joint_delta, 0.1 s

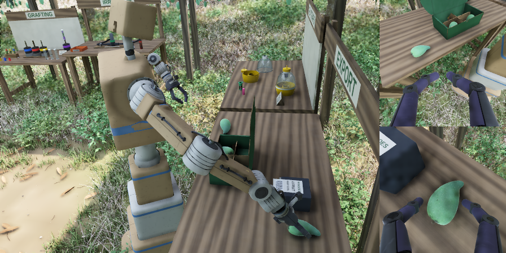R joints 50 67 -88 59 -18 12 170, 453 -584 35, 56 8 -82, 14 -99 0, 79, tips 0 -49 146, 0 47 146. L joints -31 63 31 120 -67 13 133, 288 341 183, 33 -64 -69, -88 -47 0, 14, tips 0 15 146, 0 -15 147. Torso joints 583. Base. Camera -62 -1249 921, 20 85 -49, 96 -28 -9

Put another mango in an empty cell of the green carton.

R495491501487505501499501t500499500i500500500 L500500500500500500500501i500499500
